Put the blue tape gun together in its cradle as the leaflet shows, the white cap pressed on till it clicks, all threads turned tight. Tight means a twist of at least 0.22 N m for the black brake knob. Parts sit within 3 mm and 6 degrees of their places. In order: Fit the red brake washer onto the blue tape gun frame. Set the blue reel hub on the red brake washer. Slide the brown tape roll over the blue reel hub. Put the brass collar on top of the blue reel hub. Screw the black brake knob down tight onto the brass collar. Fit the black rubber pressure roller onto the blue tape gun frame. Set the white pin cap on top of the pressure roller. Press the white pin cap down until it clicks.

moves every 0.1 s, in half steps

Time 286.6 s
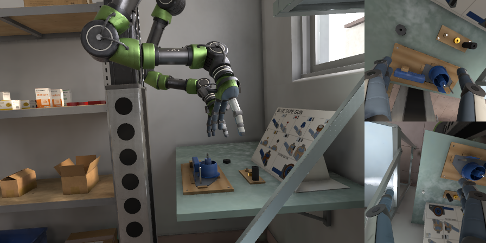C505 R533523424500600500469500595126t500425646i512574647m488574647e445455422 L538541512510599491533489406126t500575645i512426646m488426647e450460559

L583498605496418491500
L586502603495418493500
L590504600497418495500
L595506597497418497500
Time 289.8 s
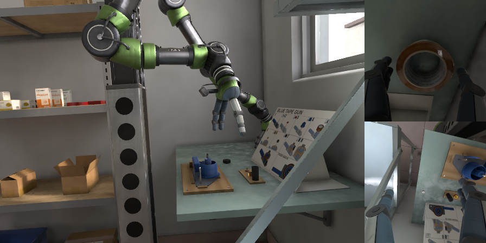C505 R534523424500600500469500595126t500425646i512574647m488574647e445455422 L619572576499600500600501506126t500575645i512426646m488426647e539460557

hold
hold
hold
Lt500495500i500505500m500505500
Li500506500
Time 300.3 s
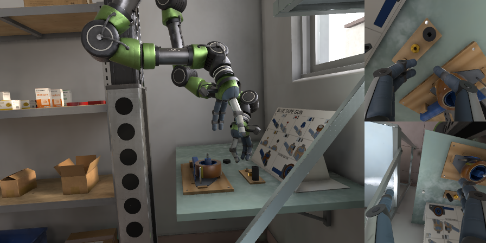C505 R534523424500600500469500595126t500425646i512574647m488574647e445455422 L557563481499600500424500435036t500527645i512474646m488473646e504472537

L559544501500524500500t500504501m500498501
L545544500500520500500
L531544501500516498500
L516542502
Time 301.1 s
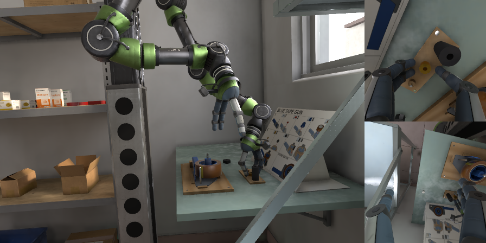C505 R534523423500600500469500595126t500425646i512574647m488574647e445455422 L566577481500600500416500445039t500529645i512472646m488472647e524466526

hold
hold
L498500502
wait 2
Lt500496500i500504500m500505500
hold
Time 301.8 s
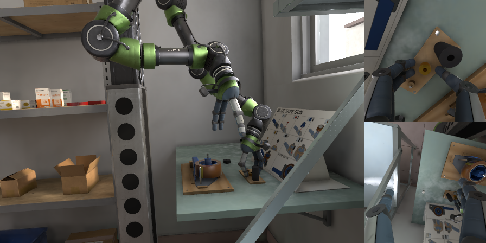C505 R534523423500600500469500595126t500425646i512574647m488574647e445455422 L566577481500600500416500445039t500528645i512473646m488472647e525465525

Lt500496500i500504500
Lt500496500i500504500m500505500
Lt500496500i500504500m500505500
Lt500496500i500504500m500505500
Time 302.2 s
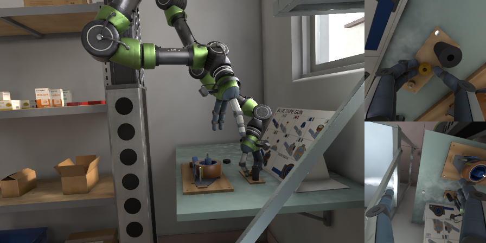C505 R534523423500600500469500595126t500425646i512574647m488574647e445455422 L566577481500600500416500445028t500523645i512478646m488478647e525465525

Lt500496500i500504500m500505500
Lt500496500i500504500m500505500
Lt500496500i500504500m500505500
Lt500496500i500504500m500505500
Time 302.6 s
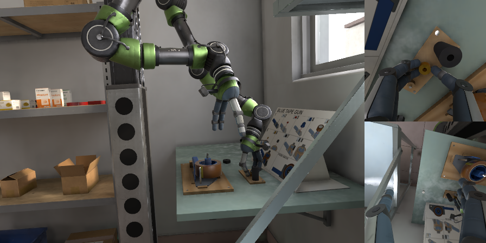C505 R534523423500600500469500595126t500425646i512574647m488574647e445455422 L566577481500600500416500445019t500519645i512483646m488483647e525465525

Lt500496500i500504500m500505500
Lt500501500i500504500m500501500
Lt500501500i500505500
Lt500498499i500501499m500502499
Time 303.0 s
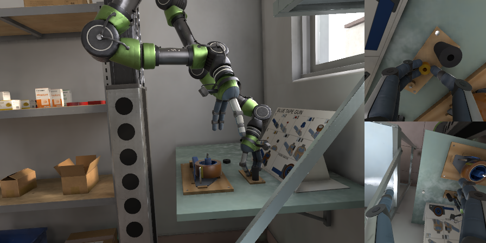C505 R534523424500600500469500595126t500425646i512574647m488574647e445455422 L566577481500600500416500445016t500519645i512486647m488485647e525465525

Lt500493498i500502499m500505498
Lt500490497i500504498m500507498
L500490500i500505498
L500474500m500507498
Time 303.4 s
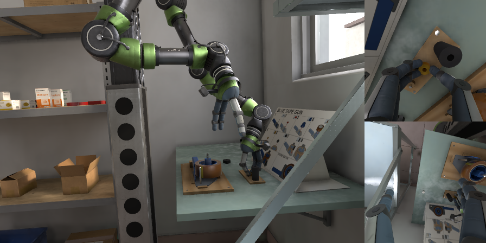C505 R534523423500600500469500595126t500425646i512574647m488574647e445455422 L566577481500600500416500445014t500516645i512486646m488485647e524465525

L489454502500498500500m500508497
L471438502500494500500
L448428505500490500500
L423422503498486500500
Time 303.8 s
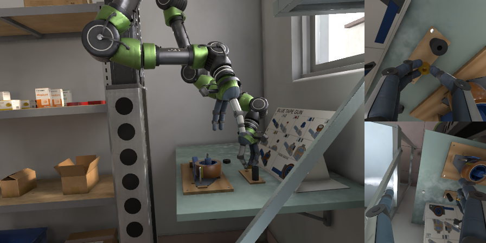C505 R534523423500600500469500595126t500425646i512574647m488574647e445455422 L562568481500600500418500443013t500516645i512486646m488485647e513470532

L405424505498484500500
L394428505500482502500
L388434504500482502500
L387440503500482502500
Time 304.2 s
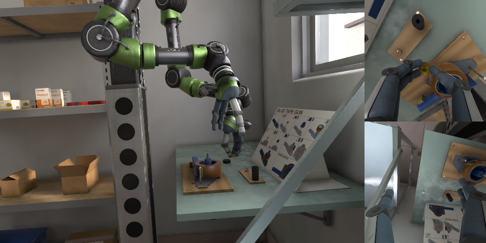C505 R534523424500600500469500595126t500425646i512574647m488574647e445455422 L548557482500600500423500436013t500516645i512486646m488485647e494473544

L388450504500482500500
L393460503500484500500
L411476503498486500500
L438494503498490502500
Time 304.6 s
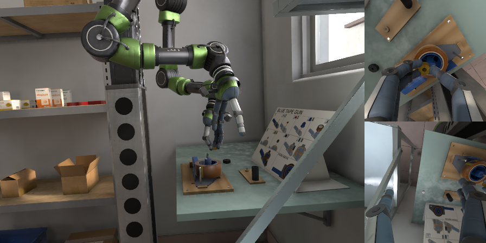C505 R533523424500600500469500595126t500425646i512574647m488574647e445455422 L527548483500600500431500428013t500516645i512486646m488485647e482471557

L465506502
L484508500500496502500
L492506500
hold
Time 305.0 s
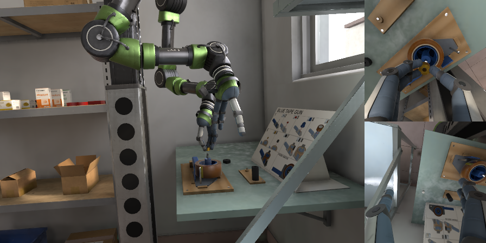C505 R534523424500600500469500595126t500425646i512574647m488574647e445455422 L522549483500600500433499426013t500516645i512486646m488485647e480470560

hold
hold
L498504498502500498500
L497508495505500497500
L499514496
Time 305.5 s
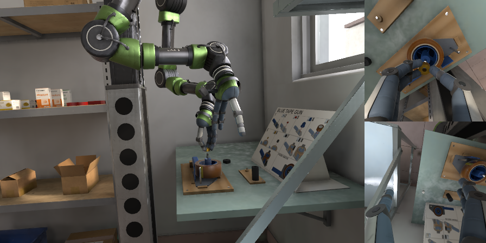C505 R533523424500600500469500595126t500425646i512574647m488574647e445455422 L522549483500600501433501425013t500516645i512486646m488485647e481471559

L498516498
L500520500500500498500
L500520500
L500516500
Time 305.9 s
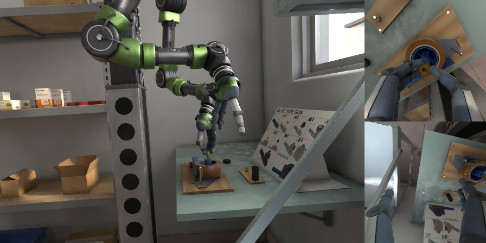C505 R534523424500600500469500595126t500425646i512574647m488574647e445455422 L522553482501600502433502426013t500516645i512486646m488485647e482471559

hold
hold
hold
L500508502
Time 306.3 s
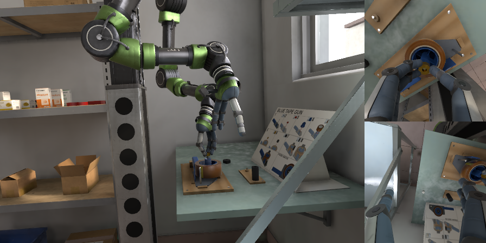C505 R534523424500600500469500595126t500425646i512574647m488574647e445455422 L522554482502600502433502426013t500516645i512486646m488485647e482471559

L500518502
L500522500
L500518500
L500512500
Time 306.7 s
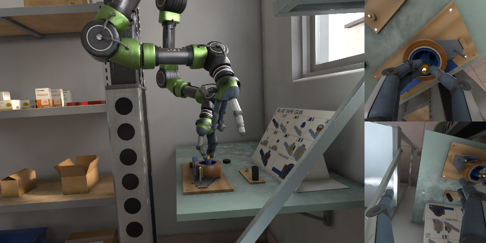C505 R534523424500600500469500595126t500425646i512574647m488574647e445455422 L522557482502600502433502426013t500516645i512486646m488485646e483471558

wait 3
Lt500497499i500503499m500504499
L500500502t500501500i500501500m500501500
Lt500502500i500498500m500499500
L498496502t500502500i500497500m500497500
L500478502500498500500t500503500i500496500m500496500
L501456506500494500500t500508500i500490500m500490500
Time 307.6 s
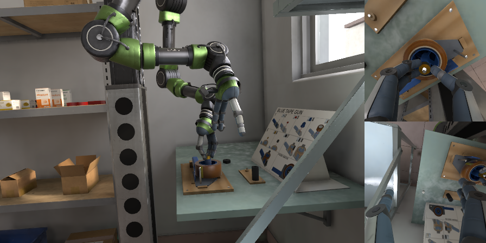C505 R534523424500600500469500595126t500425646i512574647m488574647e445455422 L522556482502600502433502425019t500519645i512484646m488483647e482471558

L511444523500486500500t500516500i500483500m500483500
L521444544500476500500t500513500
L534462569500466502500i500490500
L546480588498460500500t500503500
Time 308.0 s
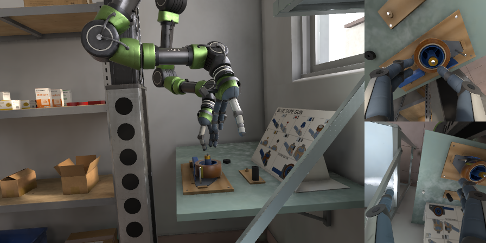C505 R534523424500600500469500595126t500425646i512574647m488574647e445455422 L525547488501600502443502418049t500534645i512468646m488467647e476469562

L551500602500458500500
L552512606500458500500
L552524606500458500500
L553532604500458500500
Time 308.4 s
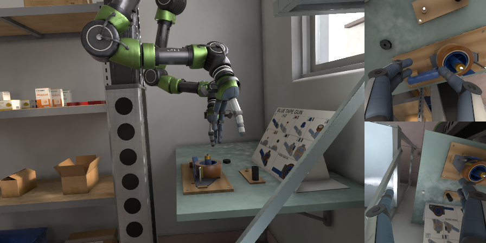C505 R533523424500600500469500595126t500425646i512574647m488574647e445455422 L534548506500600500466500406051t500535645i512467646m488466647e466468557

L553540602500458498500
L552546600500458498500
L550554597502456498500
L547560592502456500500
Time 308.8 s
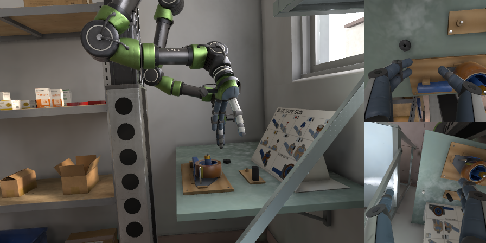C505 R533523424500600500469500595126t500425646i512574647m488574647e445455422 L543556523500600499491499400051t500535645i512467646m488466647e465468546

L543568583502458500500
L536574569500462498500
L524568546500470498500
L514554528500478498500
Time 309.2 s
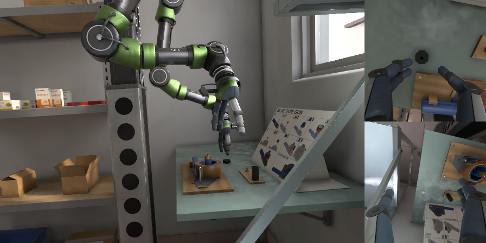C505 R534523424500600500469500595126t500425646i512574647m488574647e445455422 L549566535500600499512499401051t500535645i512467646m488466647e473470541

L507532514
L501514504502494500500
hold
hold
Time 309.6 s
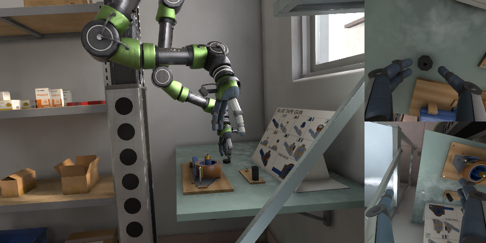C505 R534523424500600500469500595126t500425646i512574647m488574647e445455422 L551572537500600500519500402051t500535645i512467646m488466647e475471541

hold
L500516500
L498532500500502498500
L500540500
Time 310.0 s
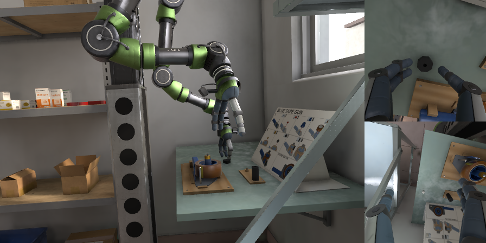C505 R533523424500600500469500595126t500425646i512574647m488574647e445455422 L551574537500600500519500402051t500535645i512467646m488466647e477471541

L498536502
L500522502
hold
L500502500
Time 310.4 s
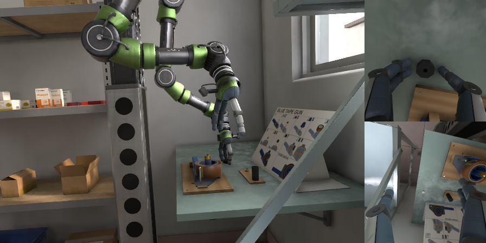C505 R534523424500600500469500595126t500425646i512574647m488574647e445455422 L551579537501600500519500402051t500535645i512467646m488466647e479471542

hold
hold
Lt500495500i500504500m500505500
hold
Li500504500m500505500
